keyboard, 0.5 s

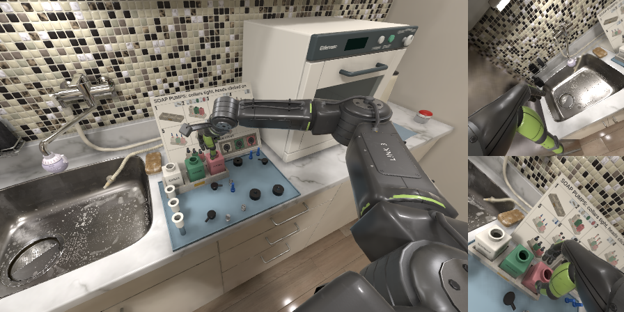R -87 415 498, -1 100 2, -51 -2 86, 43, tips 15 19 124, 23 77 125, 7 76 125, -10 40 66, -21 39 59. L -532 135 19, 0 100 0, 47 0 -88, 96, tips 15 12 123, 21 -106 124, 4 -106 125, -13 -107 122, -28 -104 102. Base. Head -28 41. Camera 1404, 0 66 75, 100 0 0

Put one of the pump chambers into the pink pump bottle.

R> a57 f1 s66 k1 q19 thumb -1 -7 1 index 0 2 1 middle 0 3 1 ring 0 0 2 little 0 -1 2 L> a1
